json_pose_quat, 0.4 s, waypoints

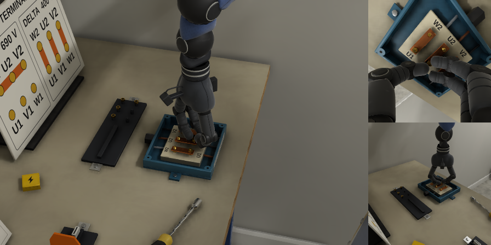R 650 -196 835, -2 -4 -100, 92 -40 -1, 0, tips 0 -12 159, 15 11 161, -15 9 160. Base. Camera -25 680 1718, 50 -62 -60, -77 -64 2
{"arm": {"position": [0.650, -0.196, 0.835], "rotation": [0.010, 0.836, 0.548, -0.021], "gripper": 0.000, "thumb": [0.000, -0.012, 0.159], "index": [0.015, 0.011, 0.161], "middle": [-0.015, 0.009, 0.160]}, "base": [0.000, 0.000, 0.000]}

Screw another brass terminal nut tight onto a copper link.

{"arm": {"position": [0.647, -0.193, 0.834], "rotation": [0.007, 0.964, 0.266, -0.022], "thumb": [0.000, -0.008, 0.156], "index": [0.015, 0.007, 0.159], "middle": [-0.015, 0.008, 0.159]}}
